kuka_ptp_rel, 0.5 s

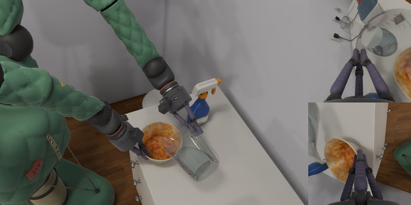R joints -39 29 63 74 -102 30 152, 474 151 53, 54 10 -83, -27 -92 -29, 7. L joints 24 -3 74 68 101 37 0, 621 230 183, 80 -46 -40, -60 -68 -42, 7. Torso joints 177. Camera 669 -228 880, -24 57 -78, 92 40 1

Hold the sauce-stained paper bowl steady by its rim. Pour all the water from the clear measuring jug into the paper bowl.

R: GRIP(0.1)
L: PTP_REL {A1 2.64, A2 -0.82, A3 3.61, A4 -1.09, A5 3.32, A6 7.60, A7 -5.81}
L: GRIP(0.0)
